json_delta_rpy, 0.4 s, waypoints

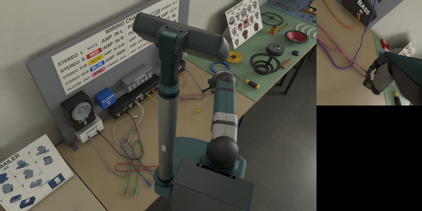R 759 153 44, 10 -19 -98, 88 47 0, 0, tips 18 38 107, 19 52 108, 7 44 67. Base. Camera -473 30 1326, 59 24 -77, 38 -93 0

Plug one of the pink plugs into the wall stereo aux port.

{"arm": {"position": {"x": 7.4, "y": -13.5, "z": 96.7}, "rotation": {"roll": 6.4, "pitch": 6.2, "yaw": -11.7}, "thumb": {"thumb_x": 1.1, "thumb_y": 6.0, "thumb_z": -3.0}, "index": {"index_x": 0.9, "index_y": -4.0, "index_z": -2.4}, "middle": {"middle_x": 0.0, "middle_y": 1.0, "middle_z": -1.9}}}
